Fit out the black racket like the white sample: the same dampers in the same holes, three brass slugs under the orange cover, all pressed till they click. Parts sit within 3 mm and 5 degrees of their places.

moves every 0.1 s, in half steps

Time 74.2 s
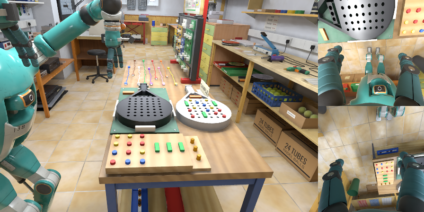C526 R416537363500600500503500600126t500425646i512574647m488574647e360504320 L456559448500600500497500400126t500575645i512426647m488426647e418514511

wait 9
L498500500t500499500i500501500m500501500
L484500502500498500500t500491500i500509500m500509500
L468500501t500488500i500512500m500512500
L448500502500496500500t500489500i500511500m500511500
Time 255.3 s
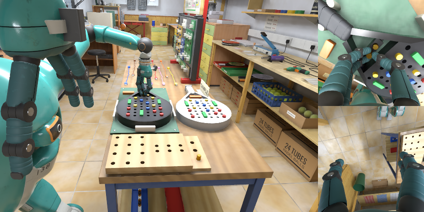C526 R467537309500600500503500600126t500425646i512574647m488574647e411503266 L484601491500600500568499427001t500509645i512492646m488490647e412534511

L500510500
L500510500
L500510500
hold
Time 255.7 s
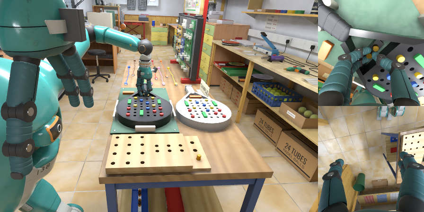C526 R467537308500600500503500600126t500425646i512574647m488574647e411503266 L484603492500600500568500427001t500509645i512492646m488490646e412534511

L500500500i500509496m500511496
hold
hold
hold
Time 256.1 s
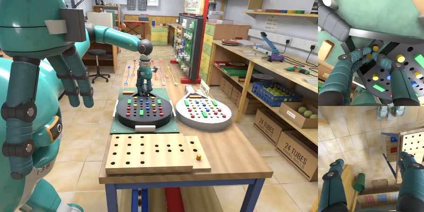C526 R467537308500600500503500600126t500425646i512574647m488574647e411503266 L484603491500600500568500427001t500509645i512493646m488490647e412534511

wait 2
Li500508496
Lt500494497i500504498m500505498
Lt500501500i500499500m500499500
Lt500502500i500498500m500498500
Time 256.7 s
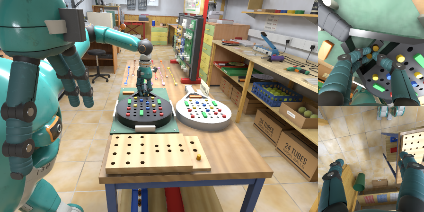C526 R467537308500600500503500600126t500425646i512574647m488574647e411503266 L484603491500600500568500427003t500511645i512492646m488490647e412534511

Lt500502500i500497500m500497500
Lt500503500i500496500m500496500
Lt500503500i500496500
Lt500503500i500497500m500497500
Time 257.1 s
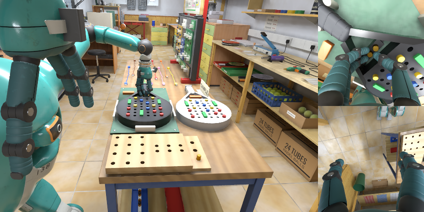C526 R467537309500600500503500600126t500425646i512574647m488574647e411503266 L484603492500600500568500427009t500513645i512488646m488487647e412534511

Lm500497500
L500498500
L500496500t500499500
L500484500t500499500i500499500m500500501
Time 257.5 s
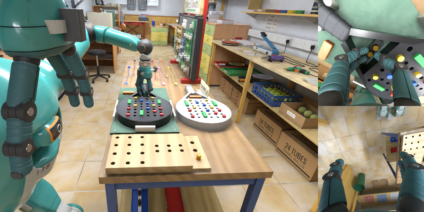C526 R467537309500600500503500600126t500425646i512574647m488574647e411503266 L484602491500600500568500427012t500515645i512487646m488484647e412534511

L500468500t500501500i500498500m500500501
L505462491500494500500t500504500i500496500m500499500
L512466477500486500500
L522474457500478500500
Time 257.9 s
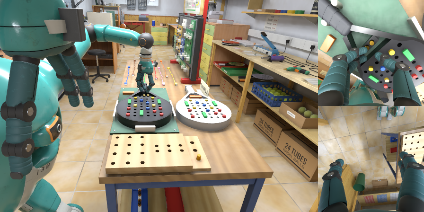C526 R467537309500600500503500600126t500425646i512574647m488574647e411503266 L485595489500600500572499430017t500517645i512484646m488483647e413534511

L530484440500470500500
L533494432500466500500
L535498430500464500500
L533498434500464500500
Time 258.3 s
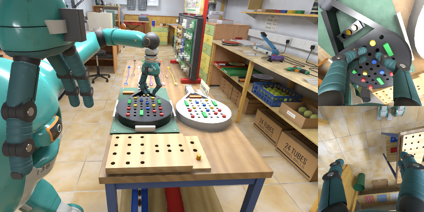C526 R467537309500600500503500600126t500425646i512574647m488574647e411503266 L493593473500600500588499453018t500518645i512483646m488483647e426539510

L531500436500464500500
L530500438500464500500
L530500440500462500500
L528502443500462500500e558512476
